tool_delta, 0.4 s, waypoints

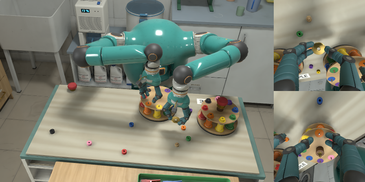R 65 801 883, -2 100 0, -71 -1 70, 31, tips 0 -25 145, 12 24 147, -12 24 146. L 172 836 785, -1 100 -1, -92 -1 39, 27, tips 0 21 144, 12 -22 146, -12 -23 146. Base. Camera 920, 1 65 76, 100 -1 0

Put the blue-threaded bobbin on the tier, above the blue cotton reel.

R600502564501500467499t500500500i500499500m500500500 L434562459500499500485t500479491i500517494m500517494 B500500500
